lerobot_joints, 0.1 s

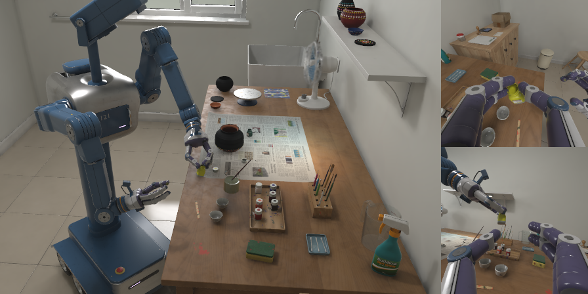R joints 109 -1 100 126 -107 -94, 599 -36 192, 50 79 37, 79 -58 18, 46, tips 0 -32 145, 12 31 147, -12 31 147. L joints 154 -8 123 -38 41 113, 634 107 250, 80 -40 -45, -48 -88 -6, 10, tips 0 14 145, 12 -7 144, -12 -18 147. Torso joints 642. Camera 1598 -669 1028, -65 58 -50, 66 75 1
{"right_j1.pos": 109.3, "right_j2.pos": -1.0, "right_j3.pos": 99.8, "right_j4.pos": 125.7, "right_j5.pos": -107.3, "right_j6.pos": -93.5, "right_grip.pos": 36, "right_thumb_x.pos": 0.0, "right_thumb_y.pos": -31.7, "right_thumb_z.pos": 145.5, "right_index_x.pos": 11.5, "right_index_y.pos": 31.0, "right_index_z.pos": 146.6, "right_middle_x.pos": -11.5, "right_middle_y.pos": 30.9, "right_middle_z.pos": 146.7, "left_j1.pos": 154.2, "left_j2.pos": -7.8, "left_j3.pos": 123.2, "left_j4.pos": -38.3, "left_j5.pos": 40.8, "left_j6.pos": 112.7, "left_grip.pos": 8, "left_thumb_x.pos": 0.0, "left_thumb_y.pos": 14.4, "left_thumb_z.pos": 144.9, "left_index_x.pos": 11.5, "left_index_y.pos": -7.2, "left_index_z.pos": 144.2, "left_middle_x.pos": -11.5, "left_middle_y.pos": -17.6, "left_middle_z.pos": 147.0, "t1.pos": 642.3}

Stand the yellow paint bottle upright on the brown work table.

{"right_j1.pos": 109.7, "right_j2.pos": 6.2, "right_j3.pos": 101.7, "right_j4.pos": 117.8, "right_j5.pos": -107.1, "right_j6.pos": -95.7, "right_grip.pos": 36, "right_thumb_x.pos": 0.0, "right_thumb_y.pos": -31.7, "right_thumb_z.pos": 145.6, "right_index_x.pos": 11.5, "right_index_y.pos": 31.5, "right_index_z.pos": 146.6, "right_middle_x.pos": -11.5, "right_middle_y.pos": 30.9, "right_middle_z.pos": 146.8, "left_j1.pos": 158.0, "left_j2.pos": -7.1, "left_j3.pos": 127.8, "left_j4.pos": -26.3, "left_j5.pos": 33.6, "left_j6.pos": 106.1, "left_grip.pos": 0, "left_thumb_x.pos": 0.0, "left_thumb_y.pos": 8.0, "left_thumb_z.pos": 142.6, "left_index_x.pos": 11.5, "left_index_y.pos": -7.2, "left_index_z.pos": 144.5, "left_middle_x.pos": -11.5, "left_middle_y.pos": -7.2, "left_middle_z.pos": 143.7, "t1.pos": 642.3}
